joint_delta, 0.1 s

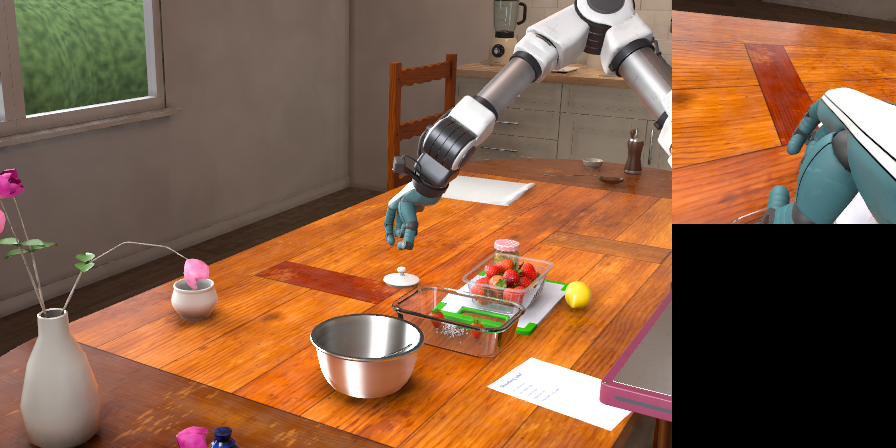R joints 35 48 68 121 -96 60 133, 823 12 155, 5 23 -97, 76 -64 -12, 21, tips 17 22 107, 17 72 108, 7 43 74, -10 40 66. Camera 103 1327 643, 52 -81 -28, -84 -54 0

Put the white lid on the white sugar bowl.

R570504497512428451530501t500500500i500499500m500500500r500500500
